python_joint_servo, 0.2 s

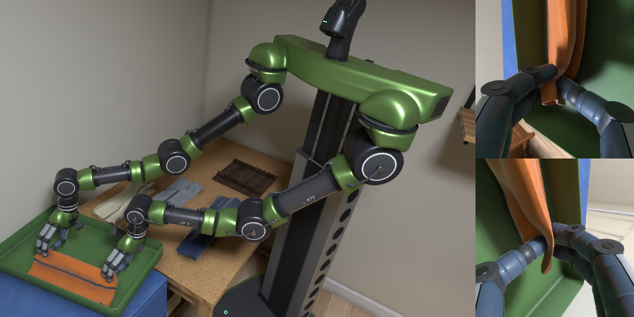R joints 15 47 40 6 -80 -46, 804 -333 72, 66 37 -66, 57 33 75, 1, tips 0 -15 144, 12 3 147, -12 3 146. L joints -40 38 54 -2 -85 62, 659 -146 66, 69 20 -70, -63 -33 -71, 0, tips 0 7 143, 12 -6 147, -12 -8 146. Torso joints 624. Base. Camera 808 545 939, -56 -65 -52, -80 59 13
right.servo_j([0.269, 0.813, 0.693, 0.107, -1.391, -0.796])
right.gripper.move(0.001)
right.move_thumb(0.000, -0.015, 0.144)
right.move_index(0.012, 0.003, 0.147)
right.move_middle(-0.012, 0.003, 0.146)
left.servo_j([-0.693, 0.669, 0.950, -0.038, -1.485, 1.080])
left.gripper.move(0.000)
left.move_thumb(0.000, 0.007, 0.143)
left.move_index(0.012, -0.006, 0.147)
left.move_middle(-0.012, -0.008, 0.146)
torso.move(0.624)
base.move(0.000, 0.000, 0.000)

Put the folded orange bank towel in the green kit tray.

right.servo_j([0.277, 0.818, 0.651, 0.086, -1.384, -0.803])
right.gripper.move(0.000)
right.move_thumb(0.000, 0.006, 0.134)
right.move_index(0.012, -0.017, 0.136)
right.move_middle(-0.012, -0.014, 0.137)
left.servo_j([-0.699, 0.668, 0.921, -0.016, -1.464, 1.087])
left.move_thumb(0.000, -0.011, 0.133)
left.move_index(0.012, 0.014, 0.137)
left.move_middle(-0.012, 0.010, 0.137)
